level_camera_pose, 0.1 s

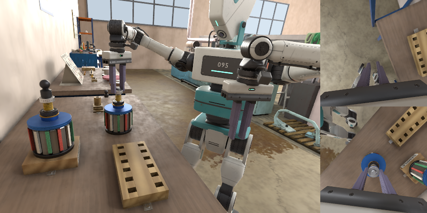R -179 220 816, 0 100 0, -57 0 -82, 41. L 256 262 515, 0 100 0, -100 0 -8, 22. Base. Camera 419, 2 33 94, 100 -6 0
R455555454500600500443500418041 L564565379500600500400500492022 B500500500

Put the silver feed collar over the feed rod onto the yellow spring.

R455557454500600500443500418037
